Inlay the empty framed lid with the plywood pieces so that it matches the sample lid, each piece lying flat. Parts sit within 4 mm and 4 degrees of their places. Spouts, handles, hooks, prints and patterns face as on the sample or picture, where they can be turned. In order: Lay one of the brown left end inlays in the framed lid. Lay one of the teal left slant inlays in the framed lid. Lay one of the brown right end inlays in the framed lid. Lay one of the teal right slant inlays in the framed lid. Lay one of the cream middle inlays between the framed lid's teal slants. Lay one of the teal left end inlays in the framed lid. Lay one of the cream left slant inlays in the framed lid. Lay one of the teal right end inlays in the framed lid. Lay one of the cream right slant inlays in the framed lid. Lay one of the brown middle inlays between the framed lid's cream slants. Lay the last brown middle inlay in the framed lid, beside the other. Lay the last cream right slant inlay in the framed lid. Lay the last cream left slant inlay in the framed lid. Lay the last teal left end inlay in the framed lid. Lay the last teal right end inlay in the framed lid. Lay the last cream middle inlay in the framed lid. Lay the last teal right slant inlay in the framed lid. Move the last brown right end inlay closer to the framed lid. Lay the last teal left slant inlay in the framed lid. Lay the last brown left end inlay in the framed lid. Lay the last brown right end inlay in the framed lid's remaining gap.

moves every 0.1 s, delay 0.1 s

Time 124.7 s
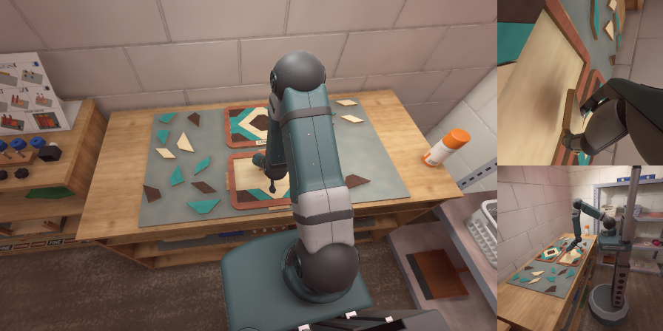C557 R525704380549574546419519556021t516523624i515572625m506545563e524569341 E487557

R547508474498510498500
R539513479499508498500
R526519486499505498500t500508499i501492499
R514517493499503499500t500507499i501494499
R506509498t500503500i501497500m500499501
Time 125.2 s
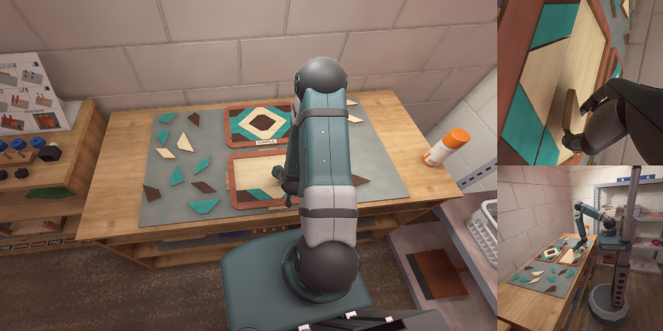C557 R541711370556574538427522565021t516523624i515572625m506545563e534575345 E487557

Rm500499502
Rm500499503
Rt500504499
R501502501499501501500t500505499i500494499m500500502
R501505503497503503500
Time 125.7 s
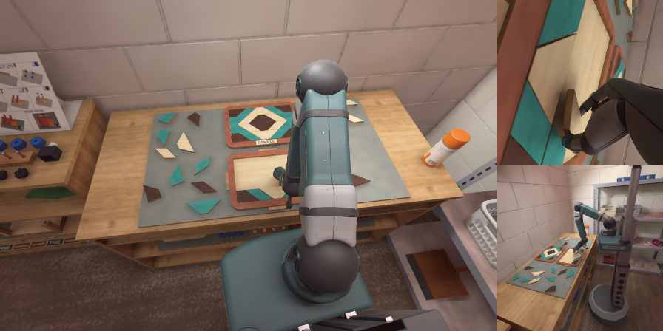C557 R543712370556574537428523565021t516522624i516573626m506544566e536577346 E487557

R501507504497504503500
R501507502
R500506500
hold
hold
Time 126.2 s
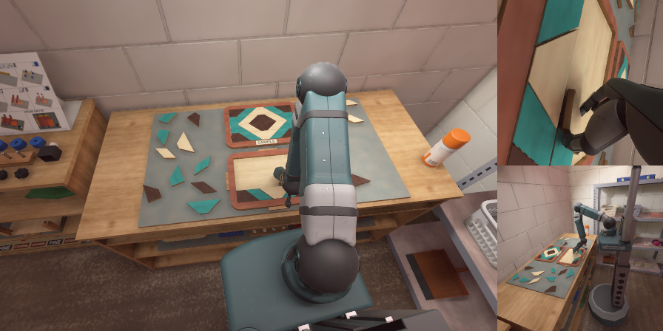C557 R543716371556576533429522567021t516522624i515573625m506544567e536579347 E487557

hold
Rt500503500i500497500
Rt500501500i500499500
Rt500498500i500502500
Rt500496500i500504500
Rt500495500i500505500
Rt500495500i500503500m500500501
Rt500497500m500499504
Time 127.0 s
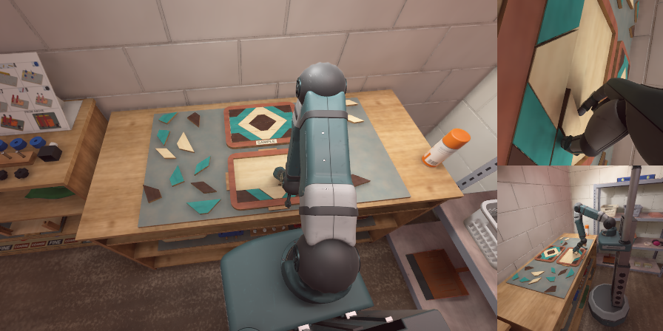C557 R543716371556576533429522567027t515518625i515577626m506544567e536579347 E487557

Rm500499505
R501500499m500500505
R503500496501500499500m500500504
R504500494
R505500494502499498500
